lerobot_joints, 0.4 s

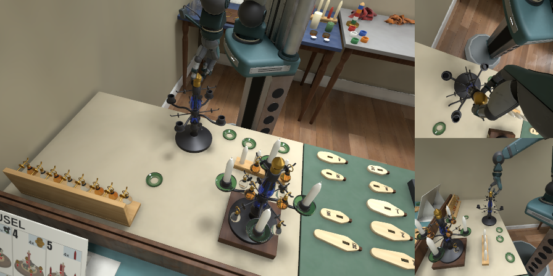R joints -51 11 109 59 -165, 364 343 297, 49 36 -80, -64 -47 -61, 17, tips 15 25 124, 15 72 126, 6 43 74. Torso joints 651. Base. Camera 539 1039 785, -21 -64 -73, -97 23 8
{"j1.pos": -51.3, "j2.pos": 11.4, "j3.pos": 109.2, "j4.pos": 59.1, "j5.pos": -165.2, "grip.pos": 18, "thumb_x.pos": 14.8, "thumb_y.pos": 25.3, "thumb_z.pos": 124.2, "index_x.pos": 15.0, "index_y.pos": 72.0, "index_z.pos": 125.7, "middle_x.pos": 5.8, "middle_y.pos": 43.4, "middle_z.pos": 73.8, "t1.pos": 651.4, "forward.pos": 0.0, "left.pos": 0.0, "turn_left.pos": 0.0}

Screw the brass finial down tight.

{"j1.pos": -52.5, "j2.pos": 13.2, "j3.pos": 106.9, "j4.pos": 59.8, "j5.pos": -143.4, "grip.pos": 0, "thumb_x.pos": 16.1, "thumb_y.pos": 34.7, "thumb_z.pos": 121.8, "index_x.pos": 16.6, "index_y.pos": 59.3, "index_z.pos": 123.1, "middle_x.pos": 5.8, "middle_y.pos": 43.4, "middle_z.pos": 71.3, "t1.pos": 651.4, "forward.pos": -0.1, "left.pos": 0.0, "turn_left.pos": 0.0}
